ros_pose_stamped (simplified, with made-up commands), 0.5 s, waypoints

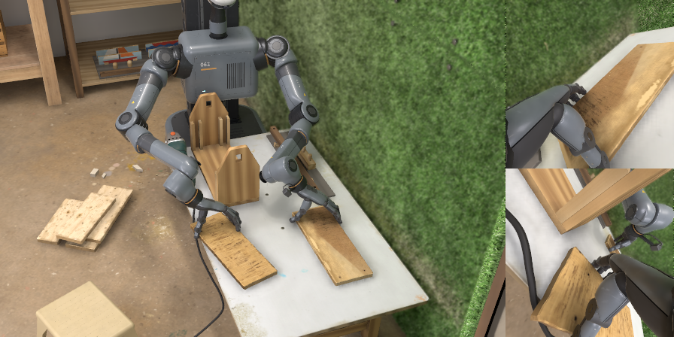R 682 -140 313, 36 9 -93, -17 99 3, 96, tips 16 -26 116, 30 114 119, 6 116 121, -18 106 121. L 709 191 309, 16 -1 -99, -25 -97 -3, 96, tips 19 32 111, 31 -127 110, 6 -122 119, -19 -116 116. Base. Camera 2218 -427 1711, -78 20 -59, 24 97 1
right_pose: {position: {x: 0.6817, y: -0.1397, z: 0.3134}, orientation: {x: -0.079, y: 0.979, z: 0.031, w: 0.187}}
right_gripper: {position: 0.0960}
right_thumb: {thumb_x: 0.0156, thumb_y: -0.0255, thumb_z: 0.1156}
right_index: {index_x: 0.0299, index_y: 0.1141, index_z: 0.1195}
right_middle: {middle_x: 0.0056, middle_y: 0.1161, middle_z: 0.1206}
right_ring: {ring_x: -0.0179, ring_y: 0.1062, ring_z: 0.1211}
left_pose: {position: {x: 0.7087, y: 0.1912, z: 0.3094}, orientation: {x: -0.988, y: 0.127, z: -0.083, w: 0.006}}
left_gripper: {position: 0.0960}
left_thumb: {thumb_x: 0.0190, thumb_y: 0.0316, thumb_z: 0.1106}
left_index: {index_x: 0.0314, index_y: -0.1270, index_z: 0.1100}
left_middle: {middle_x: 0.0056, middle_y: -0.1217, middle_z: 0.1186}
left_ring: {ring_x: -0.0189, ring_y: -0.1158, ring_z: 0.1161}
base: {forward: 0.0000, left: 0.0000, turn_left: 0.000}

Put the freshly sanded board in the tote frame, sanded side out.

right_pose: {position: {x: 0.6744, y: -0.1819, z: 0.3148}, orientation: {x: 0.054, y: 0.980, z: 0.007, w: 0.191}}
right_thumb: {thumb_x: 0.0162, thumb_y: -0.0249, thumb_z: 0.1167}
right_index: {index_x: 0.0298, index_y: 0.1118, index_z: 0.1204}
right_middle: {middle_x: 0.0056, middle_y: 0.1139, middle_z: 0.1212}
right_ring: {ring_x: -0.0180, ring_y: 0.1072, ring_z: 0.1215}
left_pose: {position: {x: 0.7075, y: 0.1910, z: 0.3065}, orientation: {x: -0.988, y: 0.129, z: -0.080, w: 0.003}}
left_thumb: {thumb_x: 0.0191, thumb_y: 0.0375, thumb_z: 0.1059}
left_index: {index_x: 0.0315, index_y: -0.1317, index_z: 0.1051}
left_middle: {middle_x: 0.0056, middle_y: -0.1259, middle_z: 0.1148}
left_ring: {ring_x: -0.0191, ring_y: -0.1213, ring_z: 0.1122}
